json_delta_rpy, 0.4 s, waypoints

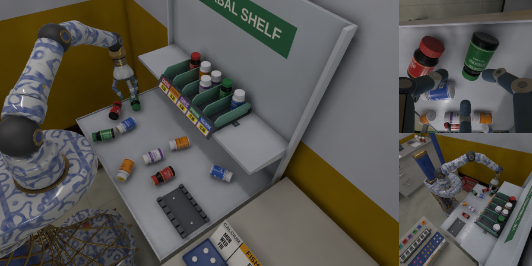R 502 318 826, -2 -33 -94, 85 -51 16, 58, tips 0 -37 147, 31 18 147, -33 19 147. Base. Camera 142 -658 1728, 42 50 -76, 81 -59 5

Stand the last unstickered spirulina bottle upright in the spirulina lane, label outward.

{"arm": {"position": {"x": -6.0, "y": -1.9, "z": 1.2}, "rotation": {"roll": -0.7, "pitch": -0.1, "yaw": -15.7}, "thumb": {"thumb_x": 0.0, "thumb_y": 0.8, "thumb_z": 0.2}, "index": {"index_x": 0.3, "index_y": 0.1, "index_z": 0.1}, "middle": {"middle_x": 0.1, "middle_y": 0.0, "middle_z": 0.1}}, "base": {"forward": 0.2, "left": 0.1, "turn_left": 0.0}}
